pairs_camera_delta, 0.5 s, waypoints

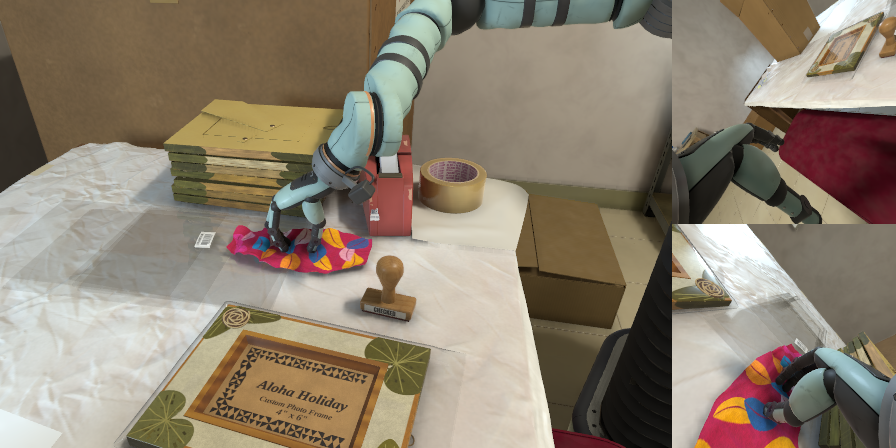R -53 28 722, 1 85 53, -99 -8 15, 24, tips 13 21 105, 18 58 105, 3 58 105. L 400 47 464, 2 85 53, 60 -43 67, 81, tips 13 10 103, 18 -89 104, 3 -89 105. Camera 418, -2 -85 -53

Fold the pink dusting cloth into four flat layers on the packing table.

R: position x=+0 y=+1 z=+0 rotation rx=-0.1 ry=+0.1 rz=-0.1 grip=-15 thumb thumb_x=+0 thumb_y=+8 thumb_z=-1 index index_x=+0 index_y=-6 index_z=+0 middle middle_x=+0 middle_y=-8 middle_z=+0 | L: position x=+0 y=+0 z=+0
